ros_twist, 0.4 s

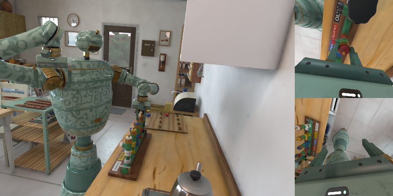R 251 -332 442, 0 0 -100, -50 -87 0, 110. L 370 155 186, 0 0 -100, 88 48 0, 35. Base. Camera 999 -735 619, -53 80 -26, 82 57 8

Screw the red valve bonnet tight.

right_twist: {linear: {x: 0.000, y: 0.000, z: 0.000}, angular: {x: 0.00, y: 0.00, z: 0.00}}
right_gripper: {position: 0.110}
left_twist: {linear: {x: -0.001, y: 0.000, z: 0.001}, angular: {x: 0.00, y: 0.00, z: 0.00}}
left_gripper: {position: 0.052}
cmd_vel: {linear: {x: 0.000, y: 0.000}, angular: {z: 0.000}}
